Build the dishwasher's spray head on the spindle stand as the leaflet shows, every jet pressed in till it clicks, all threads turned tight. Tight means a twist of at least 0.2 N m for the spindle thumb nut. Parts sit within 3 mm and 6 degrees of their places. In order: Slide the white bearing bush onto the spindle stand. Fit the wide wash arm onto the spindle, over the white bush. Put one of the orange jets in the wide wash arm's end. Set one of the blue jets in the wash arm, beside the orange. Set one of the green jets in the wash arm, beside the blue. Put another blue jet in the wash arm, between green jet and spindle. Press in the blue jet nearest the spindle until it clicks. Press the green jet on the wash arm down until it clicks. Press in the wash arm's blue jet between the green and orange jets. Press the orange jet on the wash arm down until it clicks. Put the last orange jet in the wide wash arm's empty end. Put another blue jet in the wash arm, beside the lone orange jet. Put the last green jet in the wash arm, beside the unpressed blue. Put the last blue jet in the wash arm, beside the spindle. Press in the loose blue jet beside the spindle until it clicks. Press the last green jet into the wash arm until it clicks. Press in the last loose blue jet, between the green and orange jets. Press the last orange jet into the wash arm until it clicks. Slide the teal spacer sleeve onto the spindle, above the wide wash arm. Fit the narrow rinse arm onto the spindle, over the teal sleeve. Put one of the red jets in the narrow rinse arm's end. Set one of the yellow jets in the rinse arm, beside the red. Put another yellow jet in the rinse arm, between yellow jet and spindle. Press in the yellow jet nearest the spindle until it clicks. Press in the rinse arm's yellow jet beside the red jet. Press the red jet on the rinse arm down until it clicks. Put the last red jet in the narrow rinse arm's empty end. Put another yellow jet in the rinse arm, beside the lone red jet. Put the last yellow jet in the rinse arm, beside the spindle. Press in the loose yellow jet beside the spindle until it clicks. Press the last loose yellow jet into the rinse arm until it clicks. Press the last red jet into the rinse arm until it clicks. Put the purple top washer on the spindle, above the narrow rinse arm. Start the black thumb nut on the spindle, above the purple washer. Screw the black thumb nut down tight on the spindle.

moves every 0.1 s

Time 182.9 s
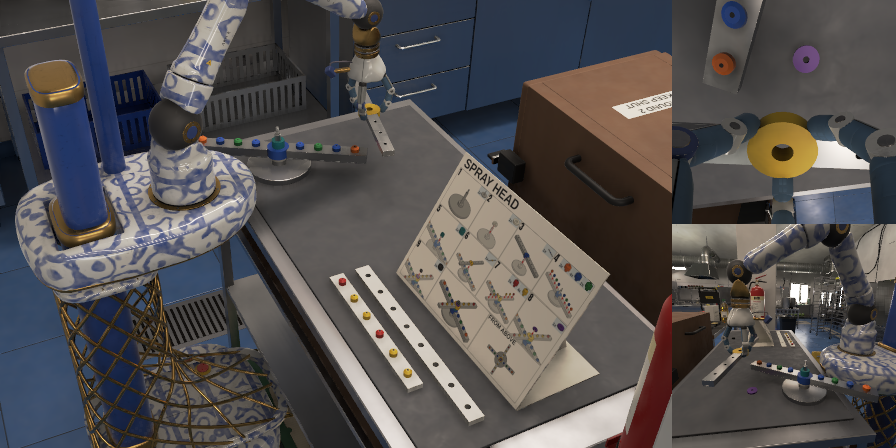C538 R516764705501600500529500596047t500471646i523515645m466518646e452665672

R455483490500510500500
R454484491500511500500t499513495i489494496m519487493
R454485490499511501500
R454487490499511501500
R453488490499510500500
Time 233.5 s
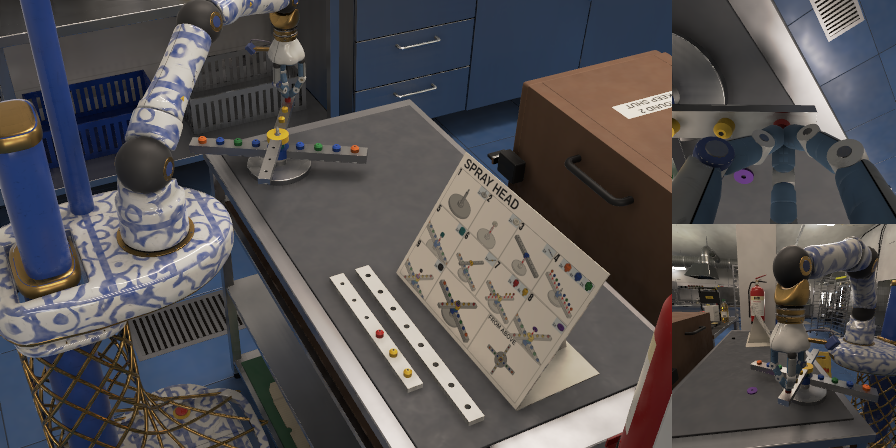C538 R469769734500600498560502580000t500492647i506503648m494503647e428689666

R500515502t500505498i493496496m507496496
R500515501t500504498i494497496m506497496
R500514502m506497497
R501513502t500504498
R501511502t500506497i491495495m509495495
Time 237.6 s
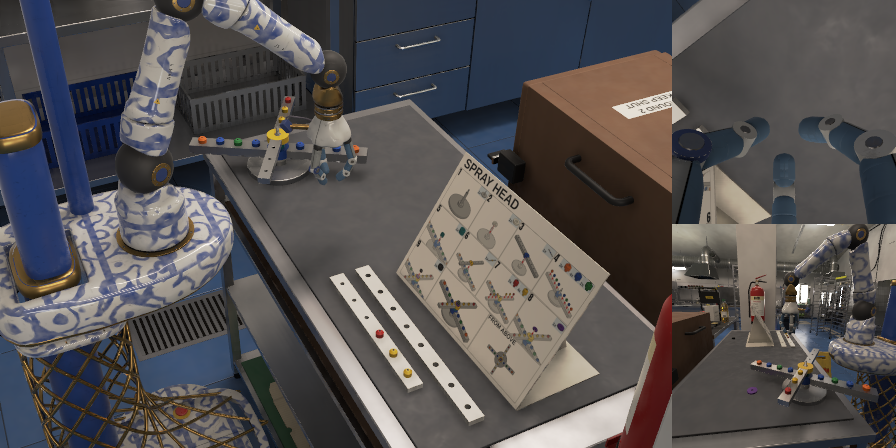C538 R497761627500600500560500580027t500479647i519511646m482511647e430652616

R514509448
R515509448
R515510448
R514511448
R514511448
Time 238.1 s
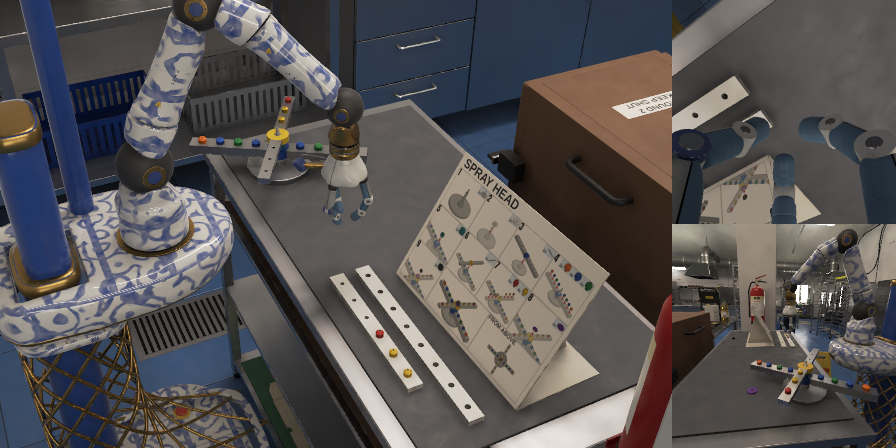C538 R504767599500600500560500580027t500479647i519511646m482511647e439655611

R515511449
R515512448e526512490
R515513448e527514488
R514513449e527515484
R514514450
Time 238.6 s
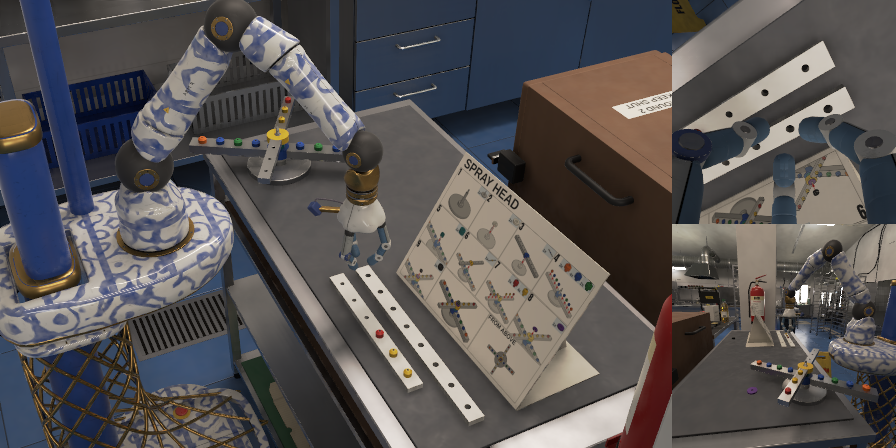C538 R512774571499600500560500580027t500479647i519511646m482511647e453662604

R514515450
R514515450
R513515452
R512515457
R510513464
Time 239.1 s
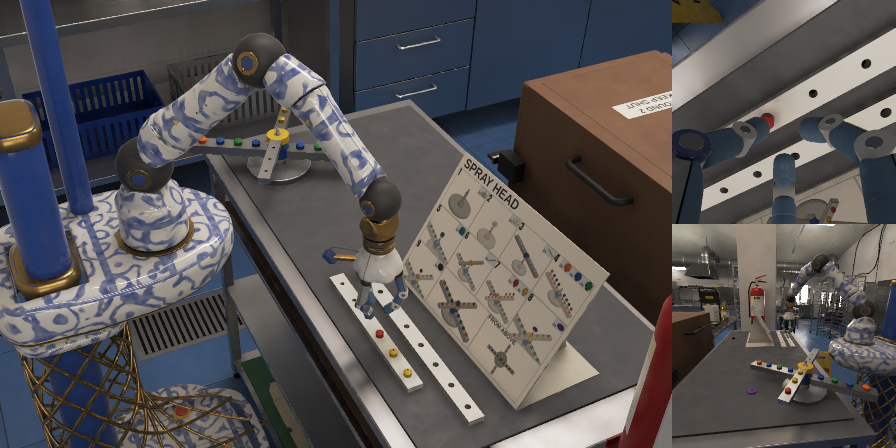C538 R519782546499600500560500580027t500479647i519511646m482511647e466672590

R506507480
R502502494
hold
hold
hold
hold
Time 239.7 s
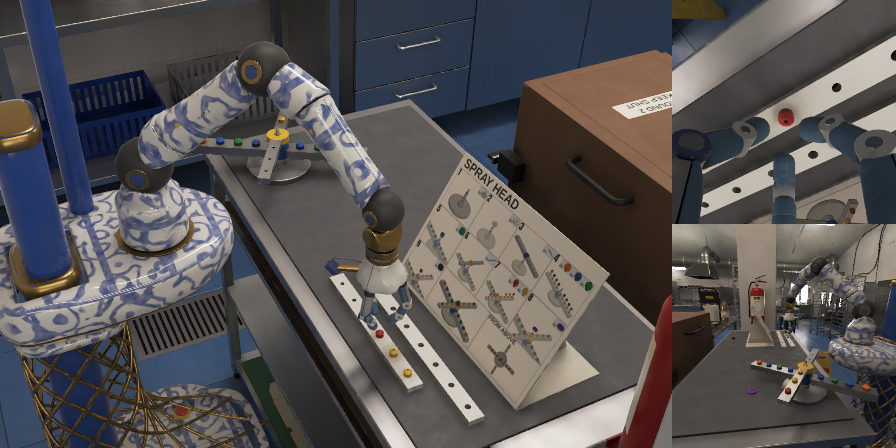C538 R520784543500600500560500580027t500479647i519511646m482511647e468675587

R500499501
hold
hold
hold
R500509501
R500518501
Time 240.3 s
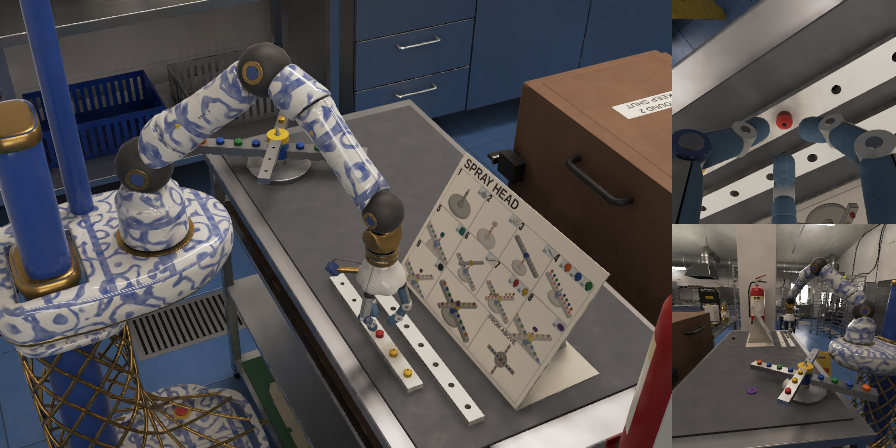C538 R520786543500600500560500580027t500479647i519511646m482511647e469675587

R500518500e508509500
R500514500
R500511501
R500509500
R500506500
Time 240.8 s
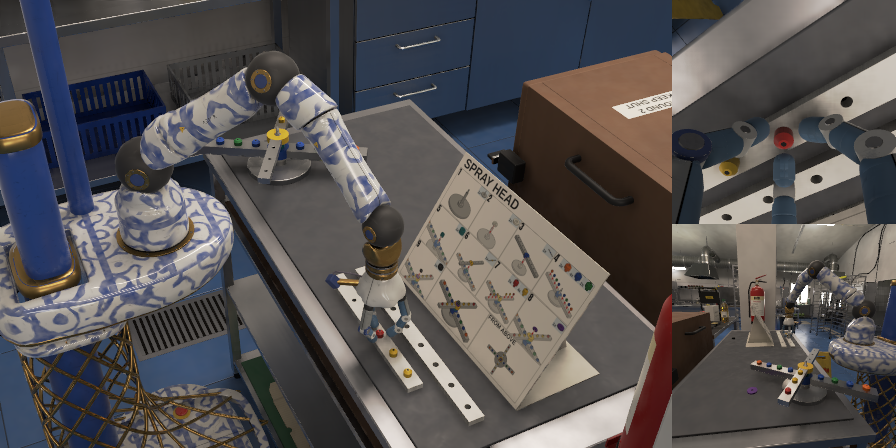C538 R520793543500600500560500580027t500479647i519511646m482511647e472679587

hold
hold
Rt500503500i498499500m502498500
Rt500506500i496498500m504497500
Rm505497500
Ri496498500m505498500
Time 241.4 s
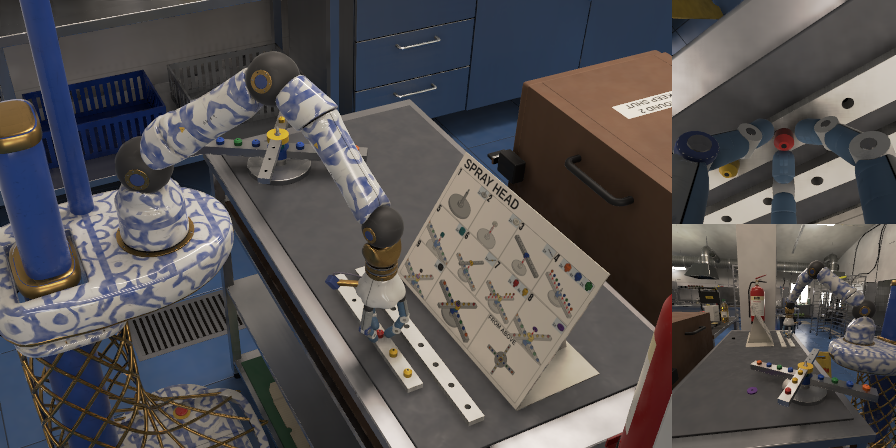C538 R520793543500600500560500580019t500483647i515509646m486508647e472679586

Rt500500499i496498500m505497500
Ri496498500m505497500
R500500500i496497500m501499499
Rt500502499i498499499m503499498
Rt500505498i495497496m507497496
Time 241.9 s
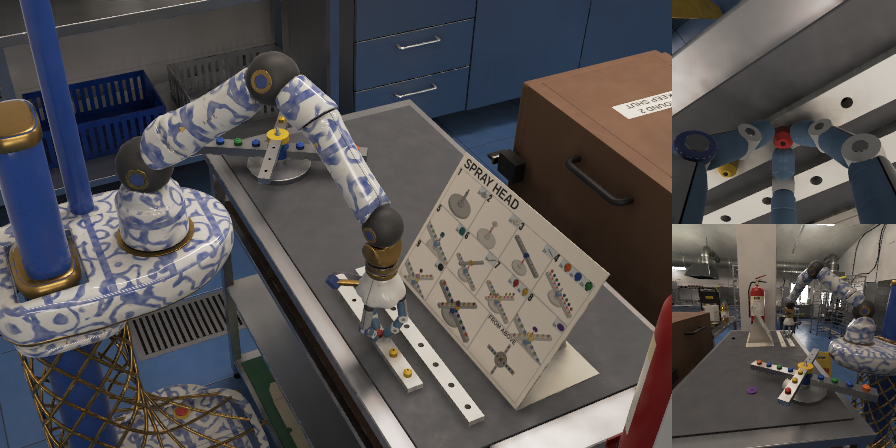C538 R520793543500600500560500580014t500483646i512507647m488506647e472679587

Rt500507497i492495495m510495495
Rt500506498i492496496
hold
R500499500
R500496500
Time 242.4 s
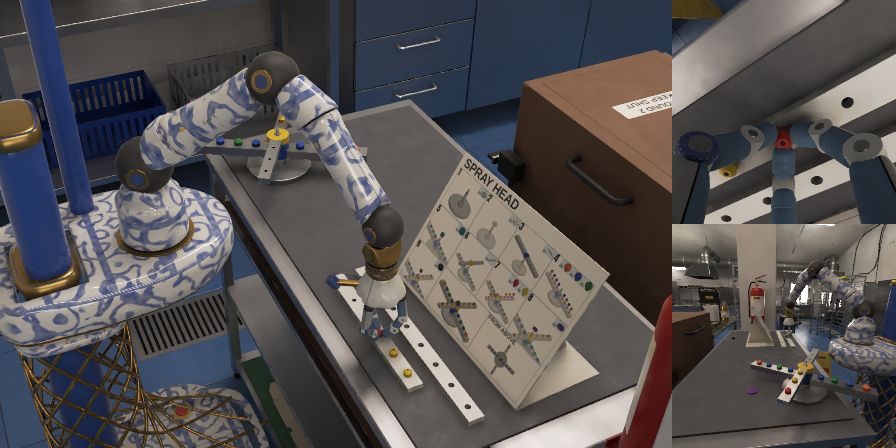C538 R520793543500600500560500580011t500485646i512507646m489506646e472679586

R500491500
R499485500
R499481500
R500478500
R500478500
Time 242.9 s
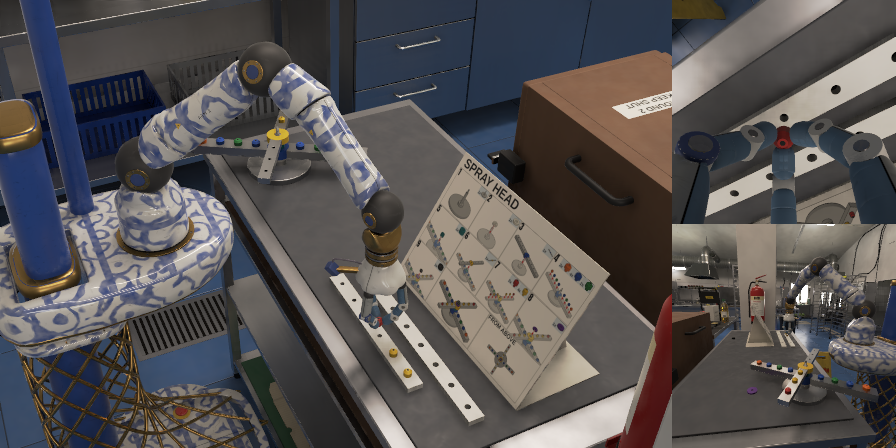C538 R520783543500600500560500580011t500485646i512507646m489506646e469675588

R500485500
hold
hold
hold
R492494517
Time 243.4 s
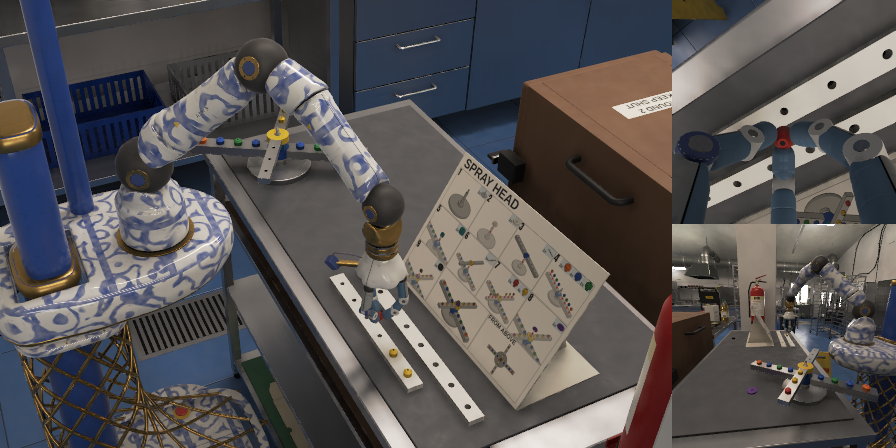C538 R520781544500600500560500580011t500485646i512507646m489506646e467674588

R483488533
R477485542
R476486543e473478526
R476487544
R477487544500500502500
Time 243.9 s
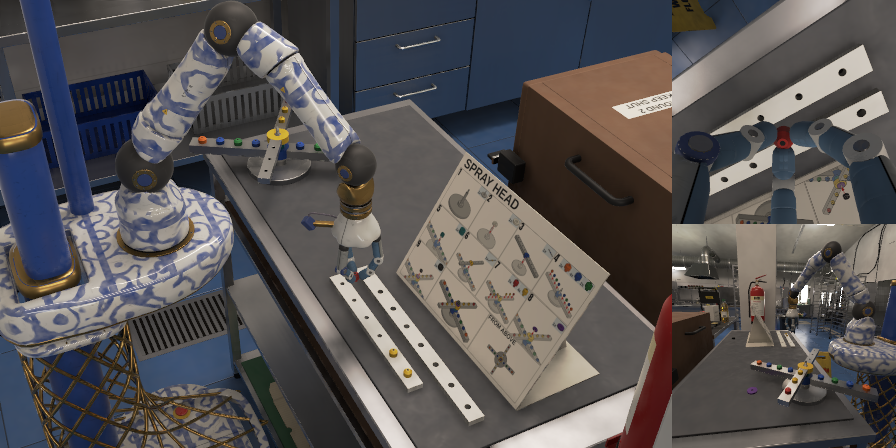C538 R508774566501600499560500580011t500485646i512507646m489506646e454662600

R476488544
R476489545500500502500
R476490545
R475490545499500502500
R475491545
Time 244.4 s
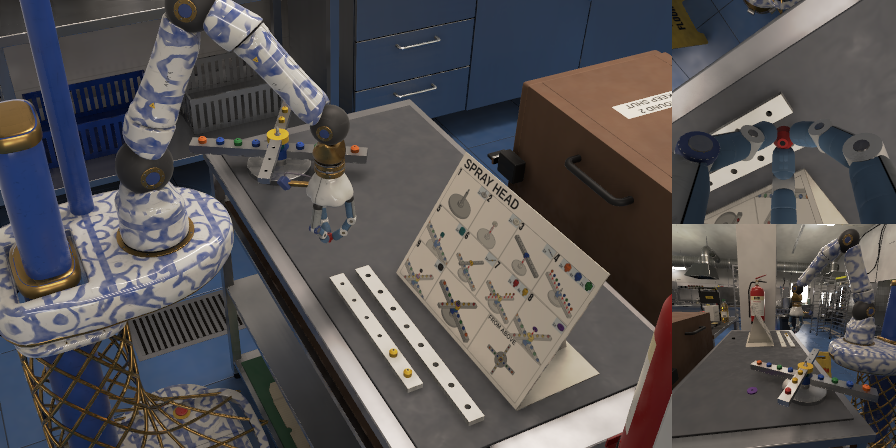C538 R495768591499600497560503580011t500485646i512507646m489506646e436653606

R476492545500500502500
R476493544500500502500
R475493545499500502500
R475494545
R476495544500500502500
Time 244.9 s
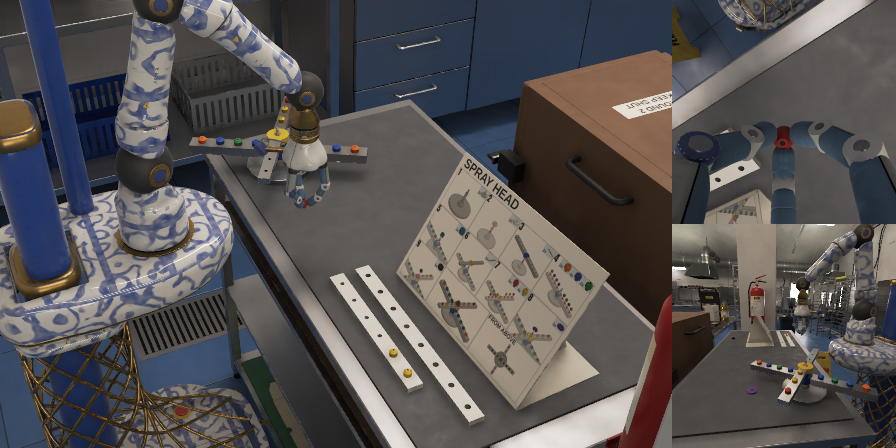C538 R482764615497600496560505580011t500485646i512507646m489506646e423649606

R476496544500500502500
R475497545
R475499545500500501500
R475500545i493498497m509496496
R476501545500500502500
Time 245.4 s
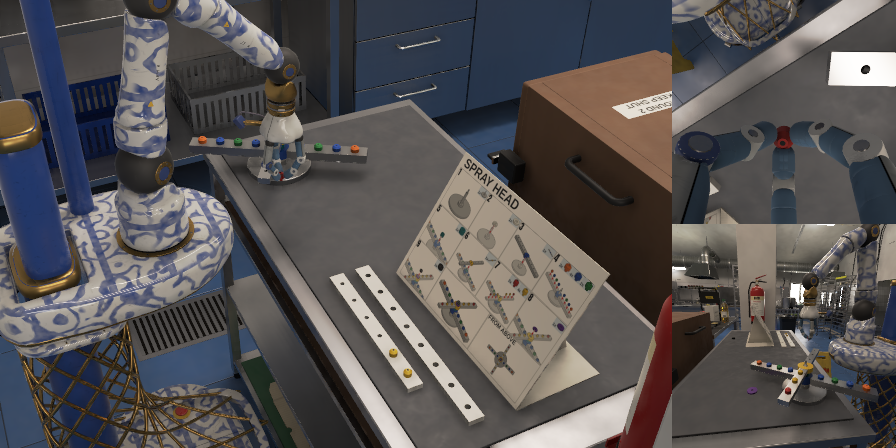C538 R468763638496600494560507580011t500485646i512507646m489506646e418649608

R477502543
R479503539
R483503532
R490502518
R497501506
